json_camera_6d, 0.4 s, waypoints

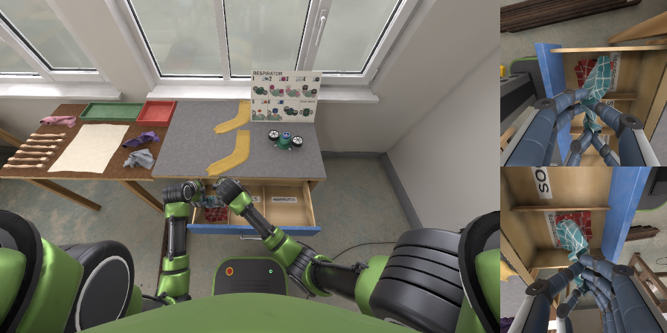R -151 154 830, -34 55 76, 6 82 -57, 0, tips 0 -8 145, 12 3 146, -12 4 147. L -222 165 834, 8 57 82, 14 -82 56, 0, tips 0 10 144, 12 -2 146, -12 -2 146. Base. Head 0 57. Camera 1601, 0 -54 -84
{"right": {"position": [-0.151, 0.154, 0.830], "rotation": [0.939, 0.145, 0.313, 0.064, 0.819, -0.570], "gripper": 0.000, "thumb": [0.000, -0.008, 0.145], "index": [0.012, 0.003, 0.146], "middle": [-0.012, 0.004, 0.147]}, "left": {"position": [-0.222, 0.165, 0.834], "rotation": [-0.987, -0.072, 0.142, 0.141, -0.816, 0.561], "gripper": 0.000, "thumb": [0.000, 0.010, 0.144], "index": [0.012, -0.002, 0.146], "middle": [-0.012, -0.002, 0.146]}, "base": [0.000, 0.000, 0.000], "head": [0.002, 0.999]}

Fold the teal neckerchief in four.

{"right": {"position": [-0.154, 0.191, 0.843], "rotation": [0.935, 0.163, 0.316, 0.064, 0.798, -0.599], "gripper": 0.000, "thumb": [0.000, 0.003, 0.139], "index": [0.012, -0.004, 0.142], "middle": [-0.012, -0.006, 0.142]}, "left": {"position": [-0.225, 0.198, 0.848], "rotation": [-0.989, -0.082, 0.122, 0.139, -0.796, 0.590], "gripper": 0.000, "thumb": [0.000, -0.014, 0.131], "index": [0.012, 0.016, 0.135], "middle": [-0.012, 0.016, 0.135]}, "base": [0.000, 0.000, 0.000], "head": [0.002, 0.999]}
